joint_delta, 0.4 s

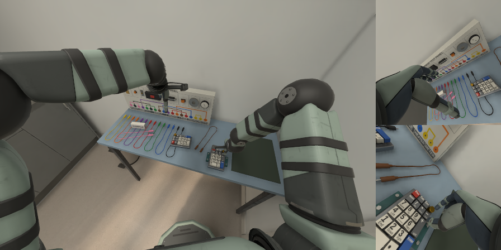R joints 124 16 9 116 23 22 15, 482 -269 58, -9 5 -99, 91 -40 -10, 13, tips 13 21 105, 12 58 105, 6 35 60, -8 34 55. L joints 147 -1 43 85 44 -24 -3, 571 26 360, 0 0 -100, -100 0 0, 81, tips 13 10 103, 18 -89 104, 3 -89 105, -11 -90 102. Torso joints 772. Base. Camera 134 -12 685, 67 -9 -73, -13 -99 0

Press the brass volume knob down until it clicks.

R505506499498494474490501t500500500i500500500m500501501r500500500 L500500500499500500500500 B500500500
